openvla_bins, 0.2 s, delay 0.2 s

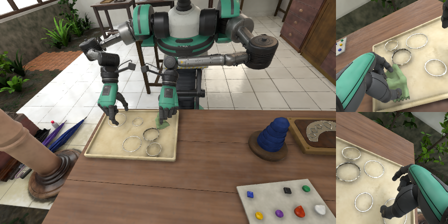R -192 15 636, 24 72 66, -27 70 -66, 46, tips 16 5 123, 15 87 122, 6 43 74, -10 40 66, -22 39 59. L -29 20 666, -15 71 68, -3 -70 72, 29, tips 15 -17 125, 15 -77 125, 6 -44 74, -10 -40 66, -21 -39 59. Base. Camera 515, -9 -71 -70

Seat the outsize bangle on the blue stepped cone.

127 125 132 134 146 150 53 129 134 128 129 122 128 128 128 128 128 128 128 128 128 128 129 120 117 129 128 129 77 128 128 128 128 128 128 128 128 128 128 128 128 128 128 128 128 128 128
